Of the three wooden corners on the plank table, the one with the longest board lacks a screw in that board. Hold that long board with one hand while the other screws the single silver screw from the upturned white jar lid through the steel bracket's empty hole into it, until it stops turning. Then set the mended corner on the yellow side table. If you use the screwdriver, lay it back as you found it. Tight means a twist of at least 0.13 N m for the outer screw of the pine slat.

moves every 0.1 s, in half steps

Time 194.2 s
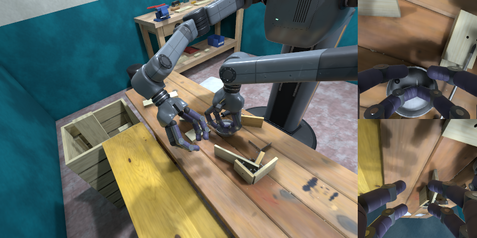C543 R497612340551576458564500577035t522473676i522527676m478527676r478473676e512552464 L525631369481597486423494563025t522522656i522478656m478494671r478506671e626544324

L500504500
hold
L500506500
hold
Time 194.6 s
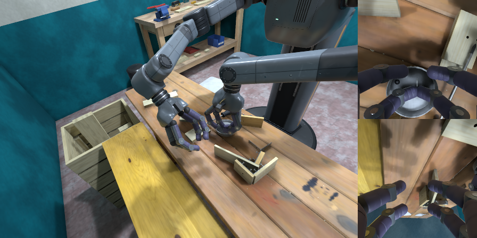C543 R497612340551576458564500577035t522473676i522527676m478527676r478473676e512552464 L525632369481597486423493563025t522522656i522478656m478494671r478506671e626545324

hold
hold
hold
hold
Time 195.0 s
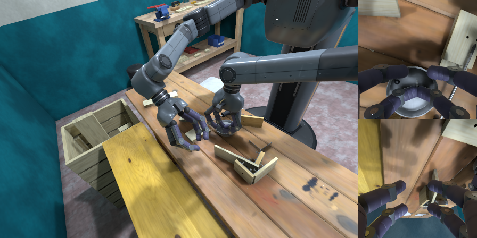C543 R497612340551576458564500577035t522473676i522527676m478527676r478473676e512552464 L525632369481597486423493563025t522522655i522478656m478494671r478506671e626545324

hold
hold
hold
hold
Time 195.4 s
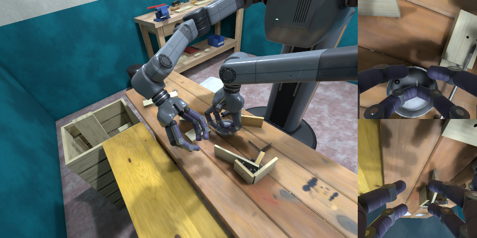C543 R497612340551576458564500577035t522473676i522527676m478527676r478473676e512552464 L525632369481597486423493563025t522522655i522478656m478494671r478506671e626545324

hold
hold
hold
hold
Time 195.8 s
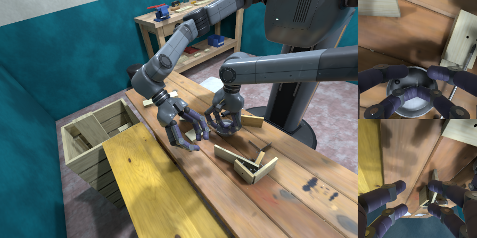C543 R497612340551576458564500577035t522473676i522527676m478527676r478473676e512552464 L525632369481597486423493563025t522522656i522478656m478494671r478506671e626545324

L500500500
L500492500
L500482502
L500474502
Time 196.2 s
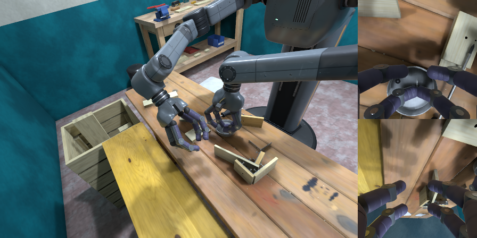C543 R497613340551576458564500577035t522473676i522527676m478527676r478473676e512552464 L525630369481597486423494563025t522522655i522478656m478494671r478506671e626544324

L500472500
L500474500
L500486500
hold
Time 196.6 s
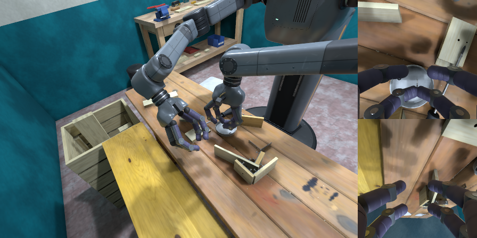C543 R497612340551576458564500577035t522473676i522527676m478527676r478473676e512552464 L525625369480597486423493563025t522522655i522478656m478494671r478506671e626542324

hold
Rt500505500i500496500m500496500r500504500 L508478489
R504502503t500506500i500495500m500495500r500505500 L518456472
R525510512t500506500i500495500m500495500r500505500 L531452454498500500500
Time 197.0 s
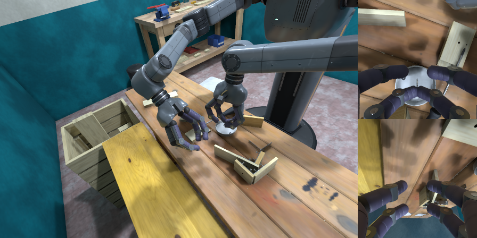C543 R497613340551576458564500577029t522477676i522524676m478524676r478476676e512552464 L526620366480597486423493563025t522522656i522478656m478494671r478506671e630540323

R549522521t500505500i500495500m500495500r500505500 L543462440494500501500
R562538521t500503499i500496499m500496499r500504499e483524550 L550478431492502501500
R565546511t500511496i500485495m500485495r500515495e491522535 L549494424490502501500e572486490
R553546496t500503499i500496499m500496499r500504499e501520506 L540506419488500500500
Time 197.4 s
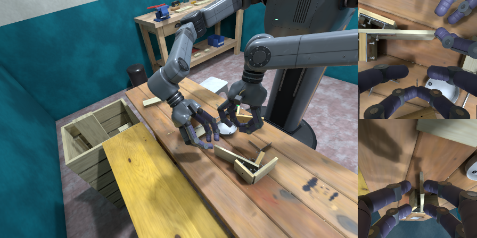C543 R510620344550576458564500577015t522483675i522517675m478517675r478483675e509557474 L537615351479596481423496564025t522522656i522478656m478494671r478506671e646537319

R535540485t500508497i500490496m500490496r500510496e508516485 L526510421490500501500
R521530483t500495503i500506503m500506503r500494503 L504516434494502499500
R516524488t500495502 L481520449
R511518492m500507503r500493503 L475518466
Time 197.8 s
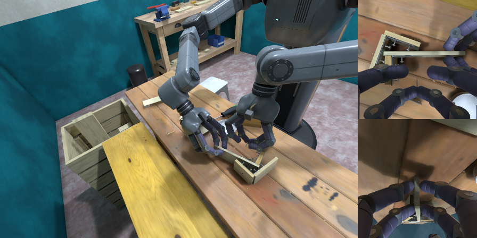C543 R515627340551576459564500577013t522484676i522515675m478516675r478484675e511560471 L538618336479595476424499565025t522522655i522478656m478494671r478506671e651538319

R507512493m500503501r500497501 L477512476
R505504497i500501500m500501500r500499500 L484508484
L490506488
L491506491
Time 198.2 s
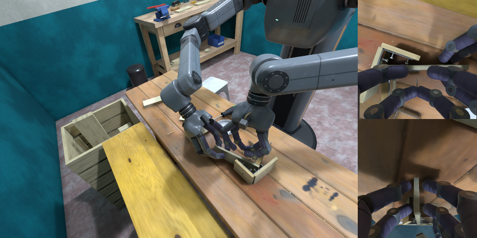C543 R517629339551576458564500577017t522482676i522518676m478518676r478482676e511561470 L534620332479595476424500565025t522522655i522478656m478494671r478506671e648539319

L493504493
L497502495
hold
hold
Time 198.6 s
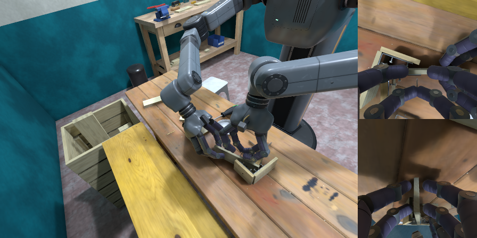C543 R517629340551576458564500577018t522482676i522518676m478518676r478482676e511561470 L533621330479595476424500565025t522522655i522478656m478494671r478506671e647539319

Rt500504500i500496500m500496500r500504500
Rt500505500i500495500m500495500r500505500
Rt500505500i500495500m500495500r500505500
Rt500505500i500495500m500495500r500505500
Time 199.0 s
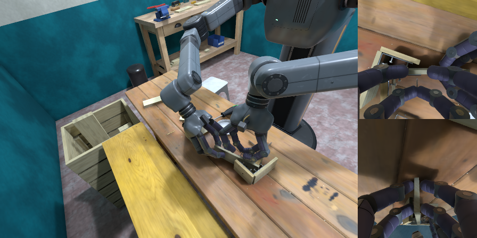C543 R517629340551576458564500577009t522486676i522514676m478514676r478486676e511561470 L533621330479595476424500565025t522522655i522478656m478494671r478506671e648539319

Rt500505500i500495500m500495500r500505500
Rt500501500i500495500m500495500r500505500
Rt500505498i500493497m500493497r500507497
Rt500515492i500479489m500479489r500520489
Rt500525487i500467480m500467480r500533480
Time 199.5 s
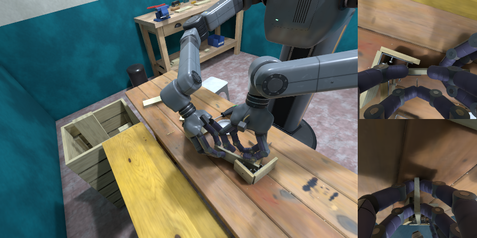C543 R517629340551576458564500577003t522489676i522511676m478511676r478489676e511561470 L533621330479595476424499565025t522522655i522478656m478494671r478506671e648539319

Rt500527485i500464477m500463477r500537477
Ri500464478m500464478r500536478
hold
Rt500525486
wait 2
L498498500
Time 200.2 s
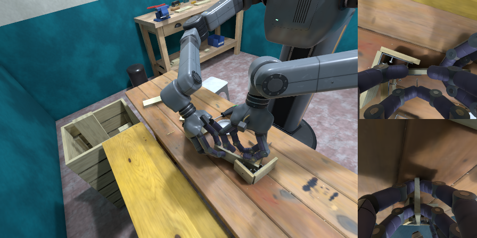C543 R517629340550576458564500577001t522490675i522510675m478510675r478490675e511561470 L533621330479595476424500565025t522522655i522478656m478494671r478506671e648539319

L498496498
L497496495502500498500
L497496495
hold
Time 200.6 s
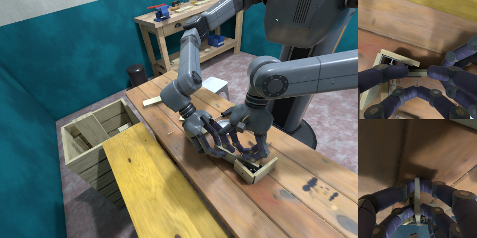C543 R517629339550576458564500577001t522490675i522510675m478510675r478490675e511561470 L532620330480595477424499565025t522522655i522478656m478494671r478506671e647539319

hold
L502500500500502500500
hold
hold
hold
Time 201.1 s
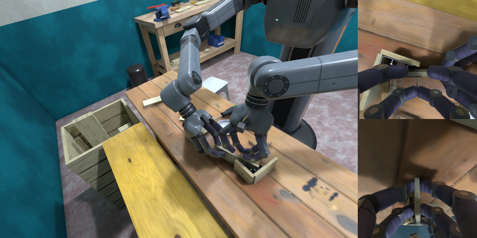C543 R517629340550576458564500577001t522490675i522510675m478510675r478490675e511561470 L532620330480595477424499565025t522522655i522478656m478494671r478506671e647539319

hold
L500500498
L498500498
L498498498
L498498498
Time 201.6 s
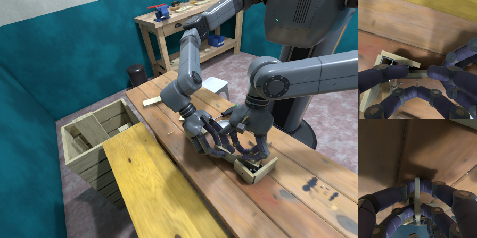C543 R517629339550576458564500577001t522490675i522510675m478510675r478490675e511561470 L532620329480595477424499565025t522522655i522478656m478494671r478506671e647539319

L498500498
L498500500
L498500498
L496498497
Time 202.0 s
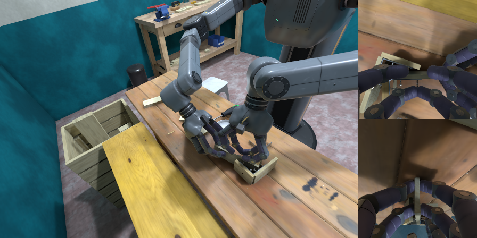C543 R517629339550576458564500577001t522490675i522510675m478510675r478490675e511561470 L532620328480595477424499565025t522522655i522478656m478494671r478507671e647539319

hold
L500500500
hold
L500498500
L502488502
L503476507
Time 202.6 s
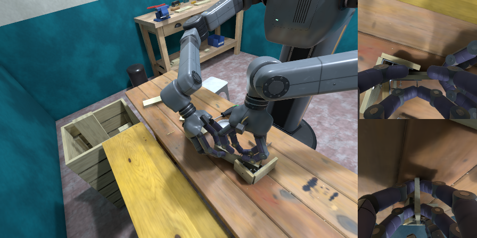C543 R517629339550576458564500577001t522490675i522510675m478510675r478490675e511561470 L531620328480595477424499565025t522522655i522478656m478493671r478507671e647539319

L508462511
L516450518
L520438527
L523428536
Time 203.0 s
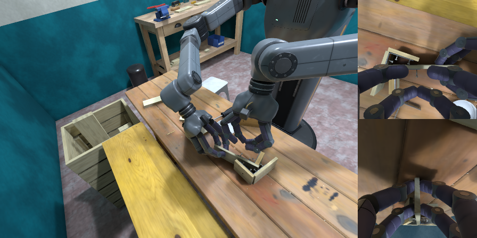C543 R517629339551576458564500577001t522490675i522510675m478510675r478490675e511561470 L535609333479595477424499566025t522522655i522478656m478493671r478507671e650536319

L523434534
L518444527
L512466518
hold
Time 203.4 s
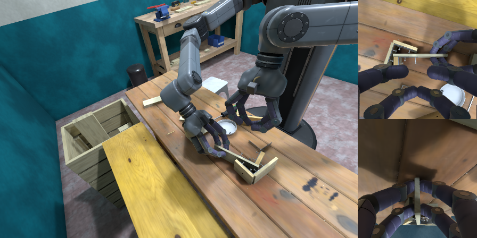C543 R517629340550576458564500577001t522490675i522510675m478510675r478490675e511561470 L538597338479595477424499566025t522522655i522478656m478493671r478507671e653533319

hold
hold
hold
Lt500501501i500499501m500512494r500488494
Lt500511510i500489510m500496503r500504503
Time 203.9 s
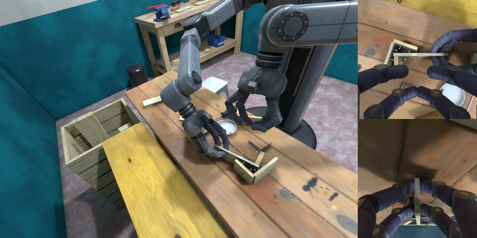C543 R517629340550576458564500577001t522490675i522510675m478510675r478490675e511561470 L539597339480595477424499565025t522522656i522478656m478493671r478507671e653533319

Lt500530519i500468520m500463511r500537511
L500498500t500549520i500448519m500440509r500560509
Lt500550510i500452510m500432502r500568502
Lt500534501m500448494r500552494
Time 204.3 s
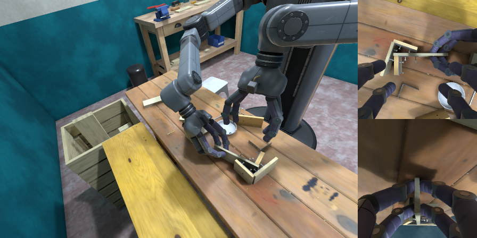C543 R517629340550576458564500577001t522490675i522510675m478510675r478490675e511561470 L539597339480595477424499565121t522570678i522430678m478441682r478560682e653533319

Lt500518498i500482498m500471494
hold
Lt500504500r500503499
hold
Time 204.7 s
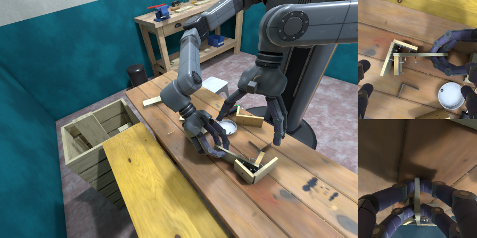C543 R517629340550576458564500577001t522490675i522510675m478510675r478490675e511561470 L539597339480595477424499565151t522588676i522412676m478412676r478588676e653533319

L502500502t500494500i500503500m500504500r500496500
L504502515500502500500t500486500i500512500m500512500r500488500
L506502529500504500500
L507502537500506500500t500491499i500511499m500510499r500490499
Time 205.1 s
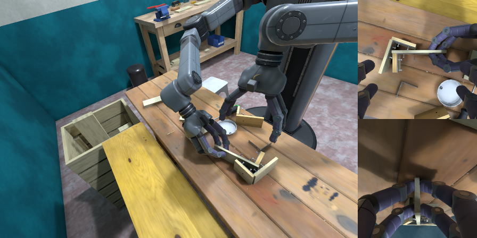C543 R517629339550576458564500577001t522490675i522510675m478510675r478490675e511561470 L539597342479595477425499566135t522577676i522422676m478423677r478578676e652533319

L508502540500506500500t500495499i500511499m500510499r500490499
L512502544500506500500t500495500i500511500m500511500r500489500e498496500
L513504550500508502500t500495500i500512500m500512500r500488500e496490501
L512504554500508502500t500493500i500513500m500512500r500487500e494494501
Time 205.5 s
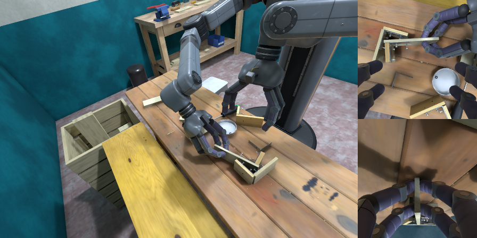C543 R517629339551576458564500577001t522490675i522510675m478510675r478490675e511561470 L541597350478595478428499570118t522571676i522433676m478433676r478567676e652532319

L512504554500508500500t500492500i500512500m500512500r500488500
L511502552500508500500t500492500i500512500m500512500r500488500
L511504552500508500500t500492500i500512500m500512500r500488500
L512504554500508500500t500491500i500512500m500512500r500488500
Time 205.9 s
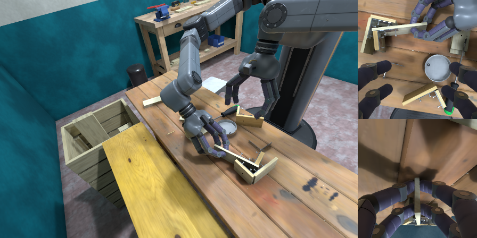C543 R517629340550576458564500577001t522490675i522510675m478510675r478490675e511561470 L544598363475595479433499575091t522560676i522450676m478449676r478551676e649532319

L512504554500506500500t500491500i500512500m500512500r500488500
L512504554500506500500t500490500i500512500m500512500r500488500
L513504552500508500500t500489500i500512500m500512500r500488500
L513504552500508500500t500488500i500512500m500512500r500488500
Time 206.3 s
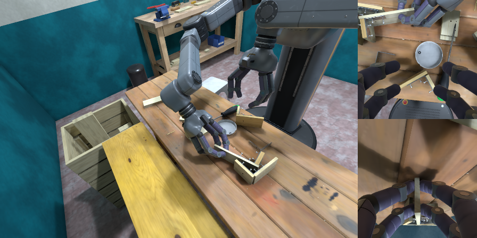C543 R517629340550576458564500577001t522490675i522510675m478510675r478490675e511561470 L547599374474595480437499577068t522550676i522462676m478462676r478538676e645532320

L513504552500508502500t500488500i500505500m500505500r500495500
L512504554500508502500t500488500i500505500m500505500r500495500
L512504554500508500500t500488500m500503500r500497500
L512506554500508500500t500496499i500509498m500510498r500491498
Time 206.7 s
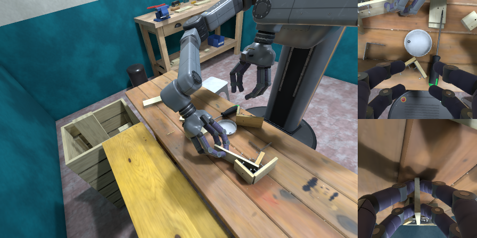C543 R517629340550576458564500577001t522490675i522510675m478510675r478490675e511561470 L550600387472594481442499582042t522532676i522471676m478471676r478529676e639532321

L511508552498506500500t500498500i500501500m500502500r500499500
L511514548498506500500t500495499i500506499m500506499r500494499
L510518542500508502500t500486497i500515495m500515495r500484495
L509528534500508502500t500499500i500499500m500499500r500500501
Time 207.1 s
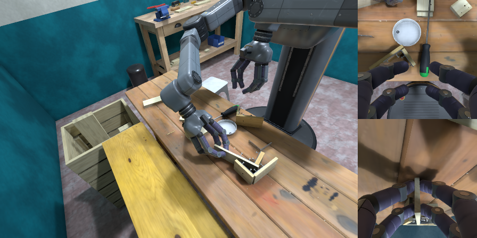C543 R517629340550576458564500577001t522490675i522510675m478510675r478490675e511561470 L552603398470594482447500585027t522525675i522479674m478479674r478521674e631533322

L506536525500508500500t500503502i500493502m500493502r500507502e479506507
L504536517500508500500t500506502m500489503
L503534510500508502500r500506501
L503532507500506502500
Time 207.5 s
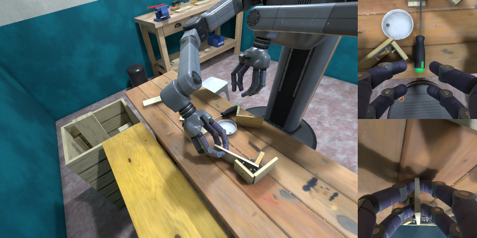C543 R516629340551576458564500577001t522490675i522510675m478510675r478490675e511562470 L553611402469594483452500588036t522528676i522473676m478473676r478527676e628535323

L502528502500504500500
L500524500500502500500
L500520500
L500516500
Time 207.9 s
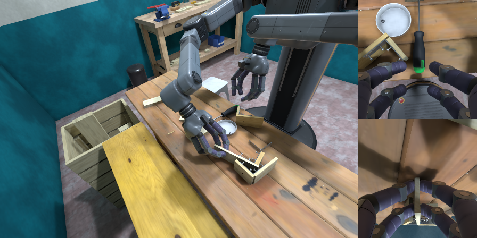C543 R517629340550576458564500577001t522490675i522510675m478510675r478490675e511562470 L553617403468593483454500589036t522528676i522473676m478473676r478527676e627537323

L500514500
L500510500
hold
hold
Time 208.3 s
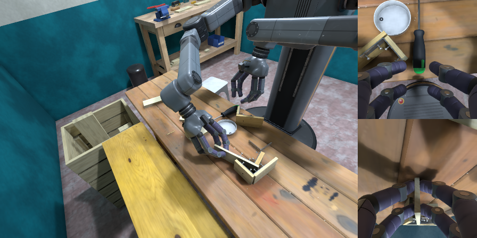C543 R517629340550576458564500577001t522490675i522510675m478510675r478490675e511562470 L553619402468593484454500589036t522528676i522473676m478473676r478527676e627538323

hold
L499520504t500498499i500503499m500502499r500497499
L499542508500498500500t500494498i500510497m500509497r500490497
L497548508500496500500t500498499i500504499m500504499r500496499
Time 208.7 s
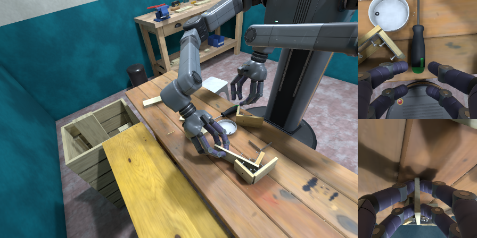C543 R517629340550576458564500577001t522490675i522510675m478510675r478490675e511562470 L553625404469593483453500588027t522524675i522478674m478477674r478522674e625541324

L497542504t500493498i500510497m500510497r500490497
L500536502t500502502i500496502m500496502r500504502
L502528500
L502520500t500504502
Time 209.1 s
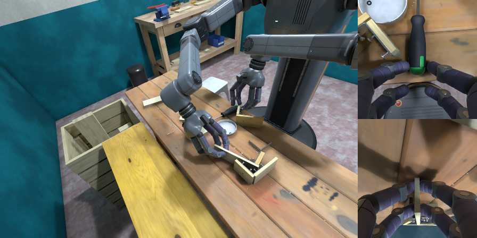C543 R517629340550576458564500577001t522490675i522510675m478510675r478490675e511562470 L553633404469593483452500588029t522525676i522476676m478476675r478524676e623545325

L500514500
L500508500
Li500499500r500501500
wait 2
Lt500494500i500505500m500505500r500494500
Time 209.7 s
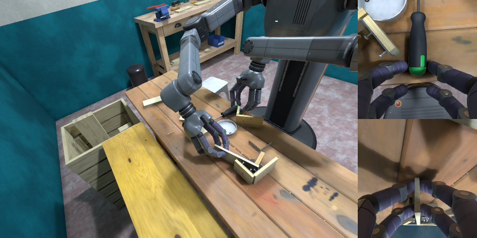C543 R517629340550576458564500577001t522490675i522510675m478510675r478490675e511562470 L553634404469593483452500588032t522526676i522474676m478475676r478525676e623546325

Lr500494500
Lt500494500i500505500m500505500
Lt500500499i500500499m500505500r500494500
Lm500505500r500494500
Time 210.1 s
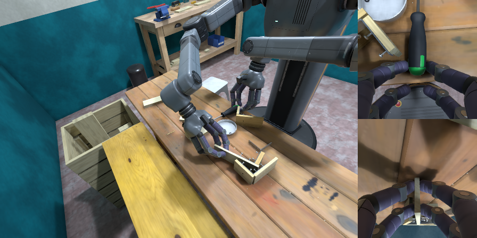C543 R517629340550576458564500577001t522490675i522510675m478510675r478490675e511562470 L553634404469593483452500588026t522522677i522476677m478480676r478519676e623545325

Lt500500499m500505500r500494500
Li500501500m500505500r500494500
Li500500501m500505500r500494500
Li500500501m500505500r500494500
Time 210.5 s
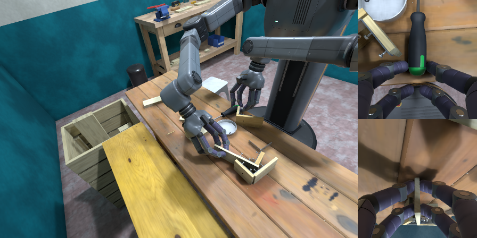C543 R517629340550576458564500577001t522490675i522510675m478510675r478490675e511562470 L553634404469593483452500588028t522523676i522476676m478486676r478512676e623546325

Li500500499m500505500r500494500
Li500500499m500505500
Lm500505500
Lt500498499i500504499m500503498r500496498
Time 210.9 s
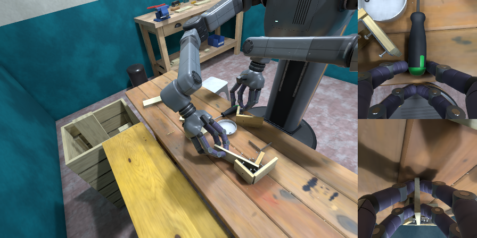C543 R517629340550576458564500577001t522490675i522510675m478510675r478490675e511562470 L553634404469593483452500588028t522523676i522475676m478490677r478508677e623546325

Lt500495498i500509497m500507496r500491495
Lt500492497i500514496m500511494r500487493
Lt500492497
hold
Li500511497
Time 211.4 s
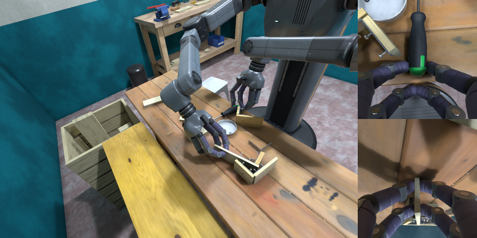C543 R517629340550576458564500577001t522490675i522510675m478510675r478490675e511562470 L553634404469593483452500588024t522521675i522478675m478491675r478506675e623546325

hold
hold
L496468499498498502500t500494498i500509497m500509496r500490496
L492436497497496504500t500495499i500508498m500508497r500492497
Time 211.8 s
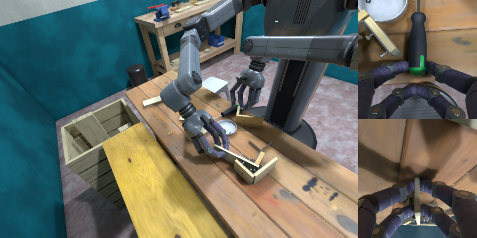C543 R517629339550576458564500577001t522490675i522510675m478510675r478490675e511562470 L552632404468593482452500587025t522521675i522478676m478491675r478506675e623545325

L489416494497496506500i500507498m500507497r500493497
Re500500500 L485406492495494507500t500496499i500506498m500506498e500454498
L478402487493496509500r500493497
L470406484493498509500m500505498r500494497
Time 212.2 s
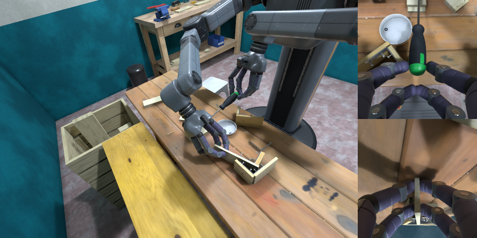C543 R517629339551576458564500577001t522490675i522510675m478510675r478490675e511562470 L549611401464591478449500586025t522522676i522478676m478491676r478506676e624535324

L461412476495498509500
L453418473495500509500i500505499
L454430471495500509500r500494498
L457442474495500507500
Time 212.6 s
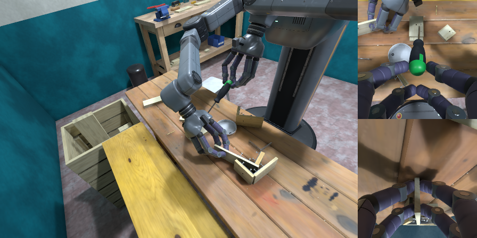C543 R517629339550576458564500577001t522490675i522510675m478510675r478490675e511562470 L539593396458587475448500586025t522522676i522477676m478491675r478506675e625529324

L463454478495500507500
L474468486i500505498
L487482492497500504500
hold
